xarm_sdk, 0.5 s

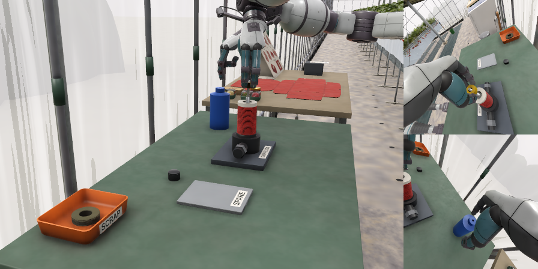R 859 -196 962, 0 0 -100, 87 50 -1, 51, tips 21 9 153, 21 107 155, 8 54 93. L 763 56 987, 0 1 -100, 34 -94 -1, 24, tips 21 -35 153, 34 -79 154, 9 -80 155. Base. Camera 556 1124 1171, 29 -91 -31, -95 -31 1
right.set_servo_cartesian([859.1, -195.8, 961.9, -179.7, 0.1, 119.8])
right.set_gripper_position(366)
right.move_thumb(21.0, 8.9, 153.2)
right.move_index(21.2, 106.9, 154.6)
right.move_middle(8.4, 54.4, 92.8)
left.set_servo_cartesian([762.8, 55.6, 986.9, -179.7, 0.0, 19.6])
left.set_gripper_position(170)
left.move_thumb(20.9, -34.9, 152.9)
left.move_index(34.0, -78.7, 154.4)
left.move_middle(9.2, -79.6, 154.9)
base.move(0.0, 0.0, 0.0)

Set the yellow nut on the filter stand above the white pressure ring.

right.set_servo_cartesian([858.9, -196.0, 962.1, -179.7, 0.1, 119.8])
right.move_thumb(21.1, 8.9, 153.2)
right.move_index(20.7, 107.5, 154.6)
right.move_middle(8.4, 54.8, 92.5)
left.set_servo_cartesian([762.0, 55.2, 966.3, -179.8, -0.1, 19.6])
left.set_gripper_position(60)
left.move_thumb(20.9, -53.3, 147.9)
left.move_index(32.7, -71.7, 152.4)
left.move_middle(8.8, -68.5, 150.8)
base.move(0.2, 0.0, 0.0)
